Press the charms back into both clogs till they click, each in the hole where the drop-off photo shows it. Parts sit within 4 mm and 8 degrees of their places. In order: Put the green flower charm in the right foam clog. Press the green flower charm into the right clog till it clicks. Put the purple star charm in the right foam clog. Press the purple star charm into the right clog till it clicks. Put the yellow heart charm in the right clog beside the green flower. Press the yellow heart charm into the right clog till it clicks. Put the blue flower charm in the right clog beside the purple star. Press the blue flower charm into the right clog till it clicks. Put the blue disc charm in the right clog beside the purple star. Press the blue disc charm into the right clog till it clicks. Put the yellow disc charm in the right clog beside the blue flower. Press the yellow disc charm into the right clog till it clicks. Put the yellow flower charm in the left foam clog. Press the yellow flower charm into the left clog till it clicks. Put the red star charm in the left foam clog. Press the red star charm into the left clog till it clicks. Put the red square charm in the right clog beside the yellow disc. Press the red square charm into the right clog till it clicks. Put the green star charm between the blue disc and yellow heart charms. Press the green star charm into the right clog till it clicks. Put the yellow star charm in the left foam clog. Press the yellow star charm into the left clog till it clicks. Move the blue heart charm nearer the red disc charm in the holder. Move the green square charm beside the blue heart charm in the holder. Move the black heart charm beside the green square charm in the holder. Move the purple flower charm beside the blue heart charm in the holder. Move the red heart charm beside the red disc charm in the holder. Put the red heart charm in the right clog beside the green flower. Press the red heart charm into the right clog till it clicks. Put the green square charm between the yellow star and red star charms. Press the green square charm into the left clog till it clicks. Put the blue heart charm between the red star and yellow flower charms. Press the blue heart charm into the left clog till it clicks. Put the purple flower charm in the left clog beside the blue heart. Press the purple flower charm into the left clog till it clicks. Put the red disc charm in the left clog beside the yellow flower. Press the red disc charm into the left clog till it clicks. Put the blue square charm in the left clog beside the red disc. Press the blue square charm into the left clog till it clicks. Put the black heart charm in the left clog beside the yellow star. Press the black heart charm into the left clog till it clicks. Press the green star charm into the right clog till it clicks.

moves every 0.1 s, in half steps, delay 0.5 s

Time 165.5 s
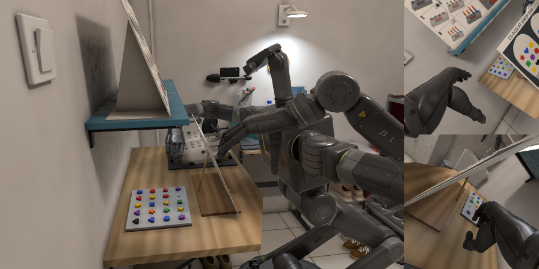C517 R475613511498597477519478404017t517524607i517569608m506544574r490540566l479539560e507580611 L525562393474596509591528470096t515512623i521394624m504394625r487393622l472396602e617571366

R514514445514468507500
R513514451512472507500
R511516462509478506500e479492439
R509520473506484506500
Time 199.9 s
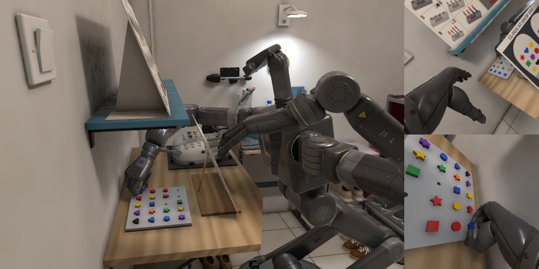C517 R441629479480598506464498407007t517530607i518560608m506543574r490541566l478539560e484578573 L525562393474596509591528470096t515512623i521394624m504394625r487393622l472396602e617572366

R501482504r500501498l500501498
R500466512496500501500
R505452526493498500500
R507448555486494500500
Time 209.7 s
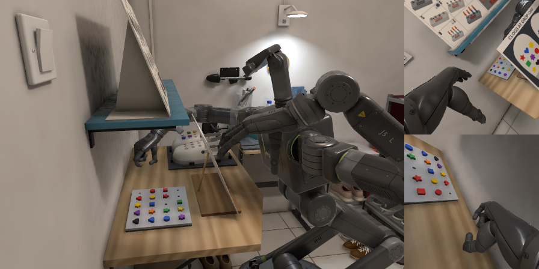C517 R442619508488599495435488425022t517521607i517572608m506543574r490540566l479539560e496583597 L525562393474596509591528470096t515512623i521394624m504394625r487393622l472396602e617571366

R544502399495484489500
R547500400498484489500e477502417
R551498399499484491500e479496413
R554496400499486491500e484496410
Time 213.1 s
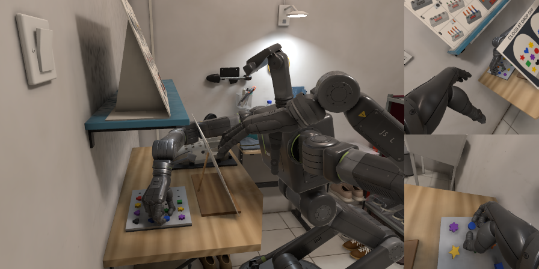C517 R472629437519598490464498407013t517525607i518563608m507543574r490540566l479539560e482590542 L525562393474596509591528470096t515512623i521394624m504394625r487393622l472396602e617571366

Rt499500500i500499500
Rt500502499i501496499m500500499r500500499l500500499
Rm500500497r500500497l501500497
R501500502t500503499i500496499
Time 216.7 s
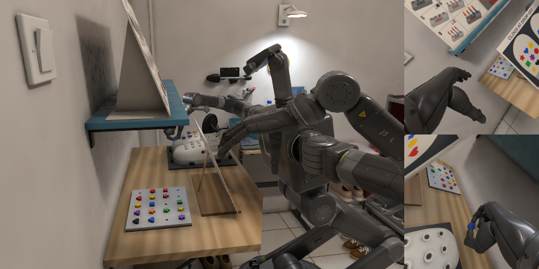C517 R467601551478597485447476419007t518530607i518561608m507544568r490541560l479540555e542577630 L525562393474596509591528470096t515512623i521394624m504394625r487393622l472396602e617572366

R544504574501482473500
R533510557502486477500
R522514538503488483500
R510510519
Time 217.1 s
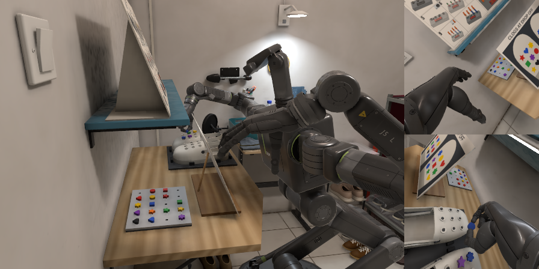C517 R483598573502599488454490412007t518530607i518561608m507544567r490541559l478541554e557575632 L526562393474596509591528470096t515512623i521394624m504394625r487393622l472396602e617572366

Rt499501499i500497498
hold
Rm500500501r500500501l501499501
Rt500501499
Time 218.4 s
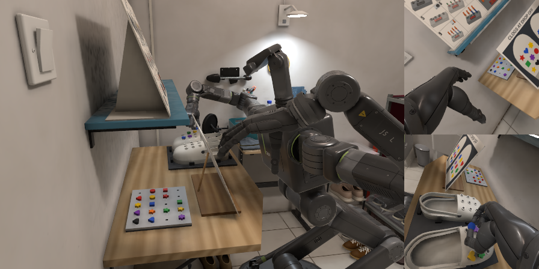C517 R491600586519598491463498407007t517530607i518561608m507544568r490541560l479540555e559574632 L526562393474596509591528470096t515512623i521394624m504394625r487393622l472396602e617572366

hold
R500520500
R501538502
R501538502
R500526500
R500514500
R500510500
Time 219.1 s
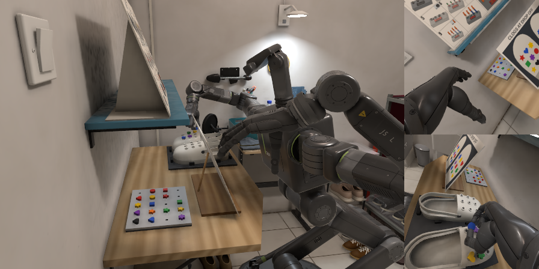C517 R491600586518598491463498407007t517530607i518561608m507544568r490541560l479540555e559574632 L525562393474596509591528470096t515512623i521394624m504394625r487393622l472396602e617572366

hold
hold
hold
R499502498i500498500
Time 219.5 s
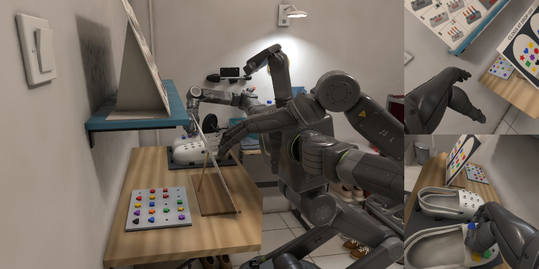C517 R491607586519598491463498407007t517530607i518561608m507544568r490541560l479540555e561574632 L525562393474596509591528470096t515512623i521394624m504394625r487393622l472396602e617572366

R499504498t500500501i500499500
R500504500t500499500i500501500
R500500500t500498500i500502500
R500484500502500511500t500497500i500503500
R499470496503502522500t500496500i500503500
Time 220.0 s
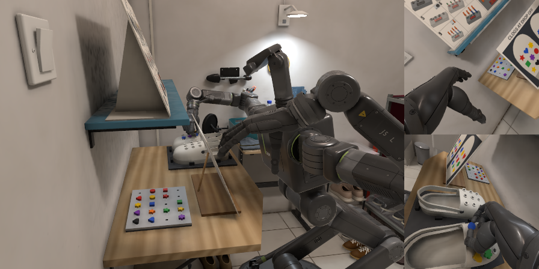C517 R491608586519598491463498407007t517530607i518561608m507544568r490541560l479540555e561574632 L526562393474596509591528470096t515512623i521394624m504394625r487393622l472396602e617572366

R498470479504502531500i499504500m500500501r500500501l500500501
R496482464503502529500t499499500m500500504r500500502l500500502
R495496470502500518500m500500505r500500503l500499503
R496504486
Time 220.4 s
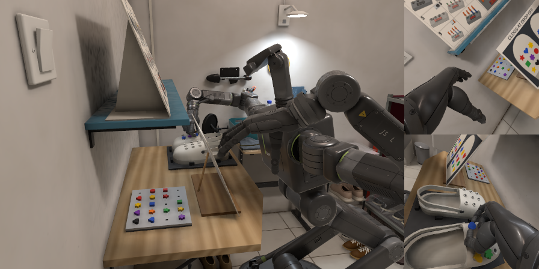C517 R491608586518598491463498407009t518529607i518563608m507544568r490541560l479540555e562573632 L525562393474596509591528470096t515512623i521394624m504394625r487393622l472396602e617572366

R499508498m500500502r500500502l500499502
R500508500500500500500m500500501r500500502l500500502
R500510500m500500501
R500516500
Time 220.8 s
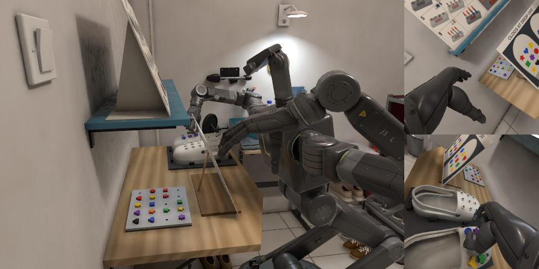C517 R490604582499600493463493407014t517526607i517567608m507543570r490541562l479540556e567573632 L526562393473596509591528470096t515512623i521394624m504394625r487393622l472396602e617572366

R500530500r500499501
R500544500t501500501
R499544498
Rt502497505
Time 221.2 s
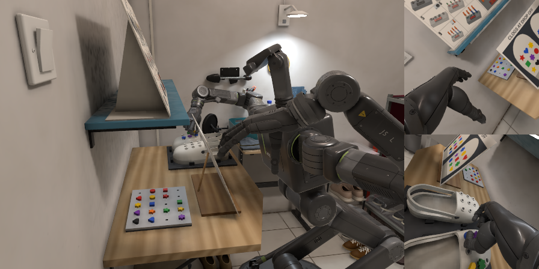C517 R489605581498600493463493407014t517526607i517567608m507543573r490541565l478539559e567573632 L526562393474596509591528470096t515512623i521394624m504394625r487393622l472396602e617572366

Rt502495507
R495536496496498498500t503495508
R497536495t503494509
R497524495t502488509i500505500e506510501
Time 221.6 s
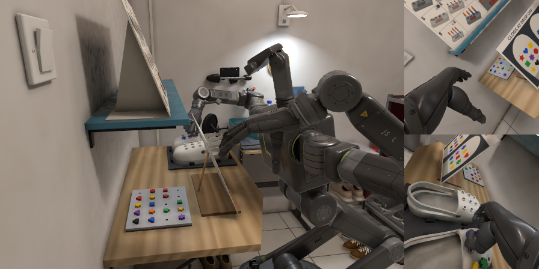C517 R490607582497600494462493408011t516529601i517567608m507543574r490540566l478539559e568573632 L526561393473596509591528470096t515512623i521394624m504394625r487393622l472396602e617571366

R497502495t502486509
R495486489t502486509
R493474478493502500500t502487506
R488470456489504502500
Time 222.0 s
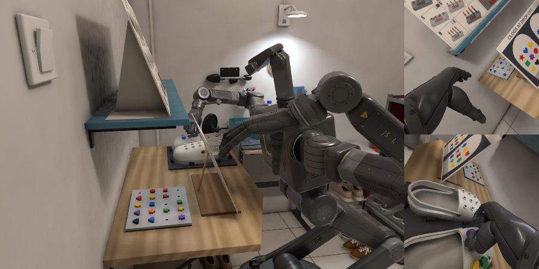C517 R490608582497600495462495407011t517529601i517567608m507543574r490540566l478539559e568573632 L526562393473596509591528470096t515512623i521394624m504394625r487393622l472396602e617572366

R477472424487506502500t499500499
R469482401487506502500t498507497
R464492390485506503500t498508496
R464500390482504502500
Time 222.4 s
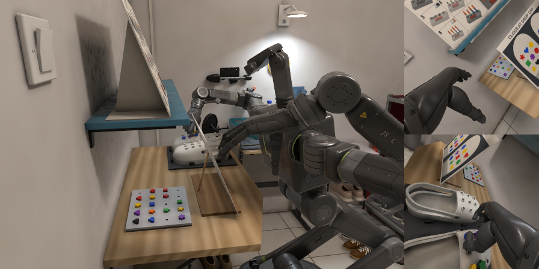C517 R489606580498600495463494407021t518522608i517572608m507543574r490540566l478539559e566574632 L525562393474596509591528470096t515512623i521394624m504394625r487393622l472396602e617571366

R461506389481502503500
R459512393481500503500
R452520395482496502500
R447526401487490499500
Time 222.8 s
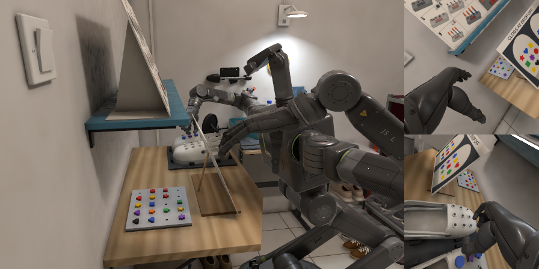C517 R484601564496599487460486410025t517518609i517572608m507543574r490540566l478539559e554575632 L526561393473596508591528470096t515512623i521394624m504394625r487393622l472396602e617571366

R439534404491484497500
R436536406496482493500
R437538405500482493500e386524424
R444536403504484495500e396516418
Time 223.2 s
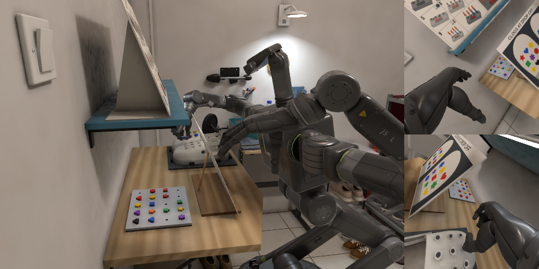C517 R476602541495597474459475412022t516521607i517572608m507543574r490540566l478539559e537577628 L526562393474596508591528470096t515512623i521394624m504394625r487393622l472396602e617571366

R450536399508488497500
R462534395513492498500
R474530391517498501500
R485524386520506506500e431482399
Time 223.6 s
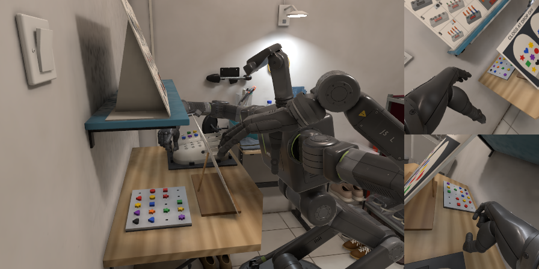C517 R465608524501595469467471410022t516521607i517572608m507543574r490540566l478539559e519582620 L525562393474596508591528470096t515512623i521394624m504394625r487393622l472396602e617571366

R496516385523512506500e440468398
R505512394522514507500e451464400
R508512404520514508500
R508514428517512508500
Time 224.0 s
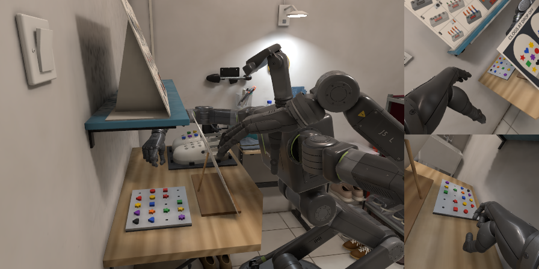C517 R455617501508597476475479406022t516521607i517572608m507543574r490540566l478539559e495585597 L525562393474596509591528470096t515512623i521394624m504394625r487393622l472396602e617572366

R508518450511508505500
R504516473507506503500
hold
hold
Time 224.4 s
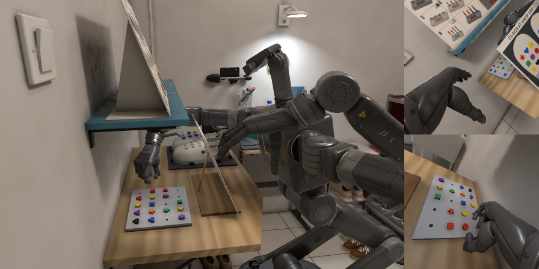C517 R454621478503600491469492405022t516521607i517572608m507543574r490540566l478539559e485579577 L525562393474596509591528470096t515512623i521394624m504394625r487393622l472396602e617571366

R499498503498500501500
R501498502
hold
hold
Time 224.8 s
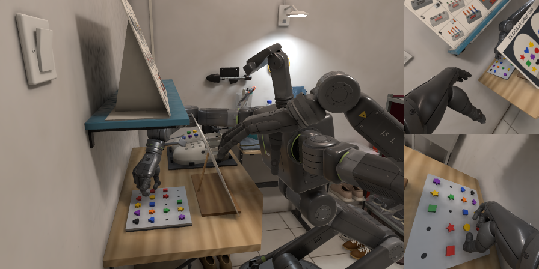C517 R454624469500600498464498407022t516521607i517572608m507543574r490540566l478539559e483578569 L525562393474596509591528470096t515512623i521394624m504394625r487393622l472396602e617571366

hold
hold
hold
hold
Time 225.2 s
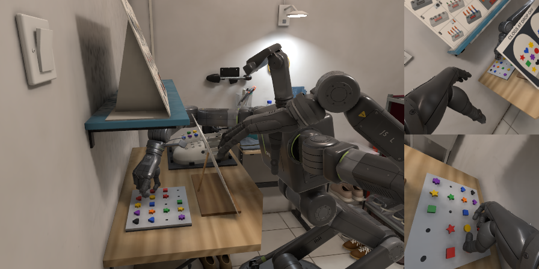C517 R454624469500600498463498407022t516521607i517572608m507543574r490540566l478539559e483578568 L525562393474596509591528470096t515512623i521394624m504394625r487393622l472396602e617571366

R503498505
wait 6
R501514502t500502500i500495500
R501530502
R502530503i500495500
R501516502t501503500i501495500
R501504502t501503500i501495500
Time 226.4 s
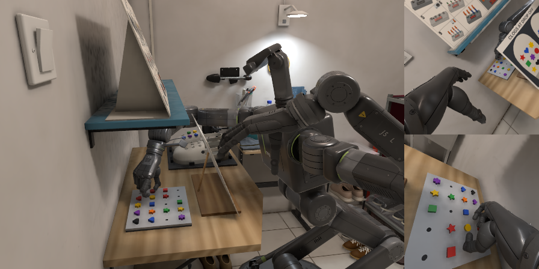C517 R455624469500600498463498407022t516521607i517572608m507543574r490540566l478539559e483578569 L525562393474596509591528470096t515512623i521394624m504394625r487393622l472396602e617571366

Rt501504500i501495500
Rt500504500i500495500
Rt500504500i500495500
Rt500504500i500495500
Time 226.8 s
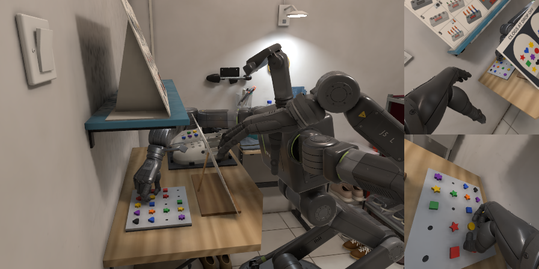C517 R455629469500600498463498407017t516523607i517567608m507543574r490540566l478539559e483581569 L525562393474596509591528470096t515512623i521394624m504394625r487393622l472396602e617571366

Rt500500499i500499499
Rt500501498i500497498m500500499r500500499l501500499
Rt501502498i501497498m500500497r500500497l501500497
hold
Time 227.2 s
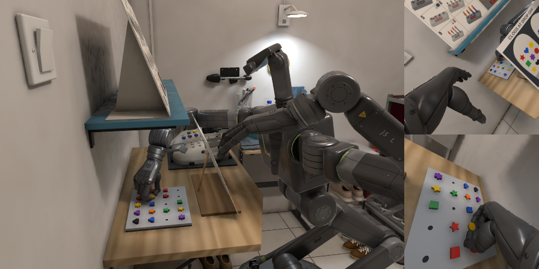C517 R455629469500600498463498407009t517528607i518561608m507543574r490540566l478539559e483581569 L525562393474596509591528470096t515512623i521394624m504394625r487393622l472396602e617571366

Rt500502500m500500497r500500497
Ri500496499m500500497r500500497l500500498
Rm500500497
R501490502m500500497r500501498l500501498
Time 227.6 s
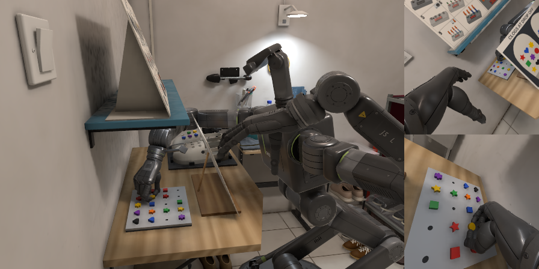C517 R455630469500600498463498407008t517529606i518560608m507543573r490540565l479539559e483581569 L525562393474596509591528470096t515512623i521394624m504394625r487393622l472396602e617571366

R501482504
R497468514498500501500
R493460529497500502500t500500499i501497499r500501499e506478527
R484460559493500504500
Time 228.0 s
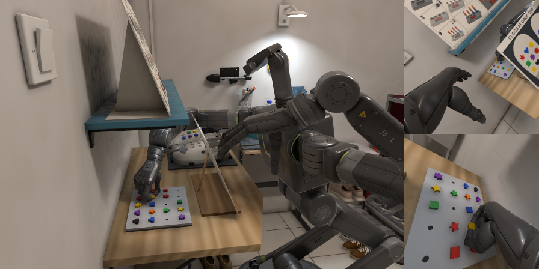C517 R455630469500600498463498407007t518530606i518560608m507544569r490540561l479539556e483581569 L525562393474596509591528470096t515512623i521394624m504394625r487393622l472396602e617571366

R478468586490502507500m500500501r500501500
R472476610487504509500
R473482616487506509500
R477484618487506509500e556508600
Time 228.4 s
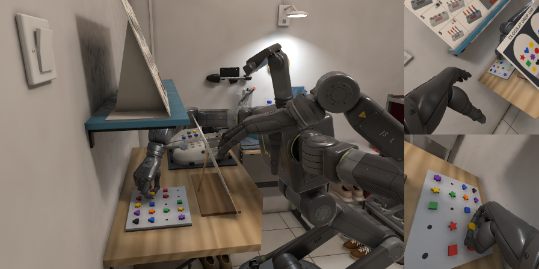C517 R454625472499600497463497407007t518530607i518560608m507544567r490541560l479540554e483579571 L525562393474596509591528470096t515512623i521394624m504394625r487393622l472396602e617571366

R483480616488508510500e563502595
R490476616490512511500e571500590
R499470615490516511500e576498584
R512468614493522512500e584492581
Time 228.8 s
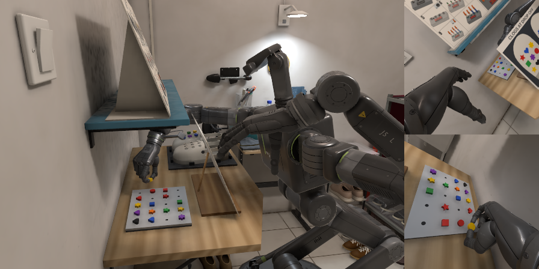C517 R448620491493599490462488408008t518529606i519560608m507544568r490542560l479540554e491580590 L525562393474596509591528470096t515512623i521394624m504394625r487393622l472396602e617571366

R522464610497528514500e590490575
R534458602502532513500e594486567
R543456599505534511500
R548460598509534503500
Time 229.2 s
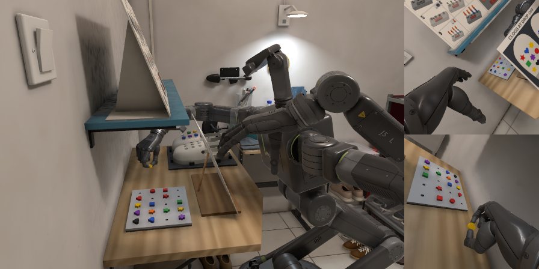C517 R446616511486598483457479412008t518529606i519560608m507544568r490542560l479540554e501580605 L525562393474596509591528470096t515512623i521394624m504394625r487393622l472396602e617572366

R546462599512534497500
R545466602512532490500t500502500i500497498
R545472605511528483500i500496498m500500499
R541482607507526478500t500502499r499500499
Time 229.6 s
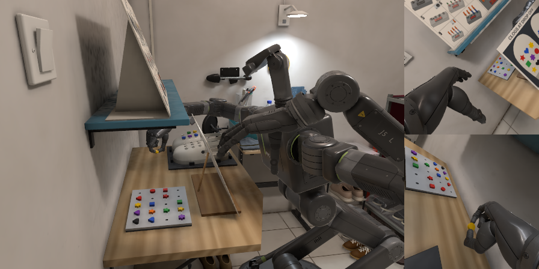C517 R451607535472595487441473424008t518529606i519560608m507544568r490542560l479540554e524578623 L525562393474596509591528470096t515512623i521394624m504394625r487393622l472396602e617572366

R538488609504526476500
R538492609499524477500
R536496606496522479500
R534500595495518484500t500501499i501497498
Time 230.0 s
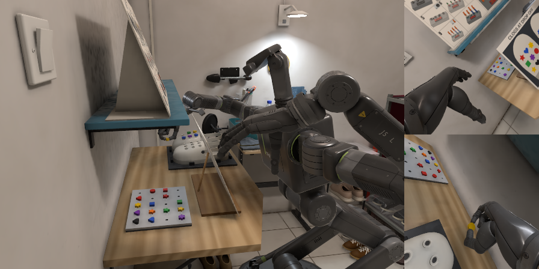C517 R459602554474597499426479436007t518529607i518560608m507544568r490542560l479540554e536577628 L525562393474596509591528470096t515512623i521394624m504394625r487393622l472396602e617572366

R528506582494516487500t500500499e553510504
R522510562496512491500m500500501r500500501
R513514542496508493500
R506510520i500497499
